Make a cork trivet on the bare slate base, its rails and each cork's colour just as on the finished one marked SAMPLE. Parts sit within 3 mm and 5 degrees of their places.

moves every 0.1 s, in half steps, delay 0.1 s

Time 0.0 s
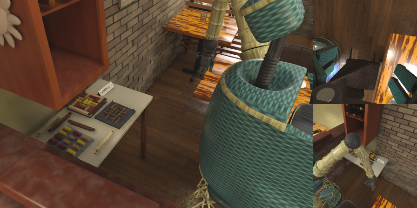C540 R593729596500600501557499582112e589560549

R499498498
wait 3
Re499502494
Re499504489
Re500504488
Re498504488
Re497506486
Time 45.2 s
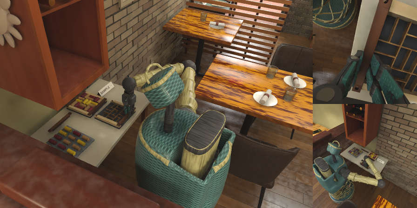C540 R470791567498600498412499548019e571741634

R501508502496500500500
R502500504490500503500
R501498502491500505500
R500500500495500503500
R498504496
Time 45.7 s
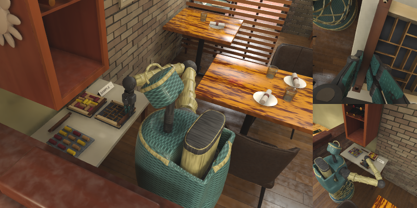C540 R470791567497600495412500548019e573741634

R497504495
R497504495
R497504495
hold
R498506496
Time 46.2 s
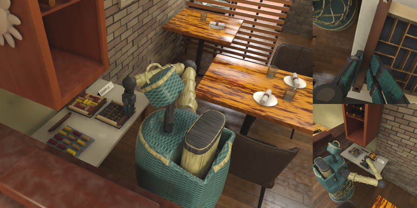C540 R470791567498600495412500548019e572741634

R501508502
R503508505498500501500
R503510505500500500500
R501512502502500499500
R499516498503500496500
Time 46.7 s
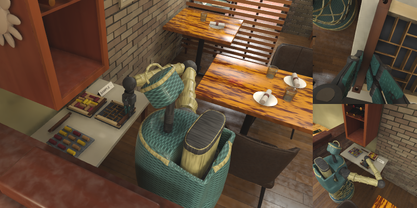C540 R470791567497600496412500548019e573741634

R498518496504500495500
R498518496
R499518498
hold
hold
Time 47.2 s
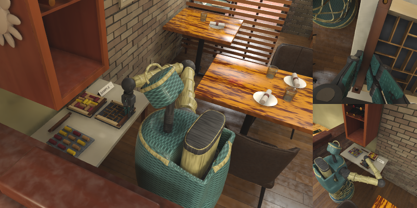C540 R470792567499600499413500549019e570740634

R498506496
R495500496496498502500
hold
R498504496495498503500
R500506496495500503500
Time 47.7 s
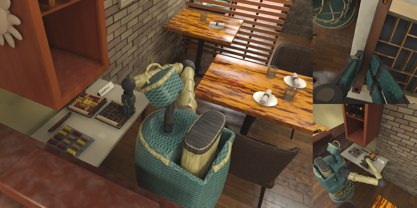C540 R469792567499600498412500548019e570741634

R500506496495500503500
R501506497
R502506499496500502500
hold
R502502499
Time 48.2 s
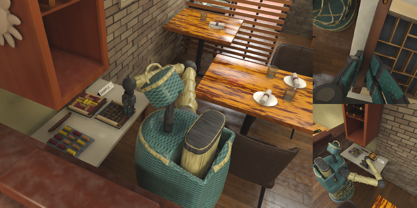C540 R469793567497600494412500548019e573742634

hold
hold
R502502499499500498510
R502502499499500498506
hold
hold
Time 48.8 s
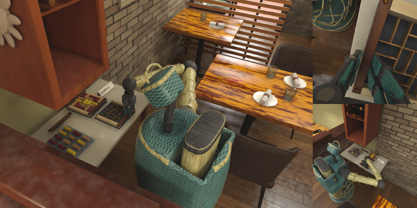C540 R470794567497600494412501548030e573742634

hold
hold
R499492498
R499480498e501500502
R487466498e486496503
R466458496
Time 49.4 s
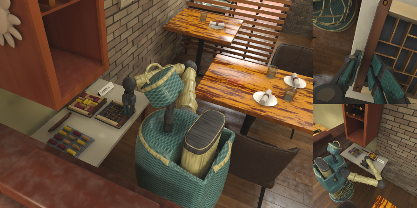C540 R470792567497600494412501548025e573742634

R432462491500500500507
R400478488
R383492485502498499500e371482501
R378498484e367490494
R378502484503498501500e376492489
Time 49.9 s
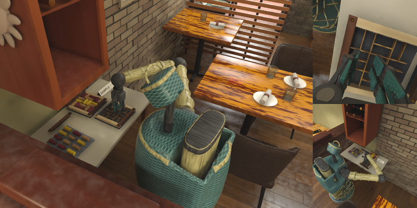C540 R450784565498600494412501547032e550736635

R378502484e379492481
R378502484504500500500e384492478
R379502486504498500500e381492469
R379504486504498500500e388492465
R379504486e392496460
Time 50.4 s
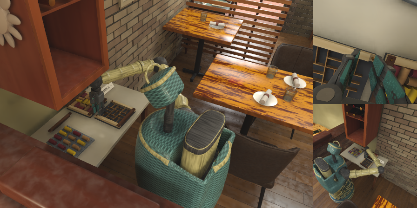C540 R417785560500600496411501546032e516734630

R376504485504498503500e395500457
R376504485504498503500e399496452
R379504486e405498449
R381502485e406498444
R390502486503498501500e416504445
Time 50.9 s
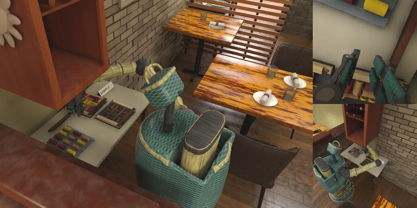C540 R383786556501600498411501545032e488733617

R410502489
R437502493502500504500
R462500498
R481498499
R492500502
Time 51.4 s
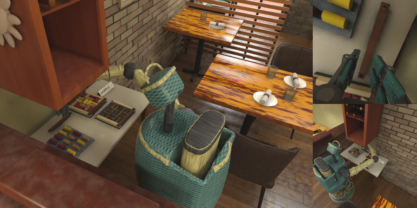C540 R363786554501600499410501544032e471733605

R498500501
hold
hold
R500520500e502516504
R499542498e499524503
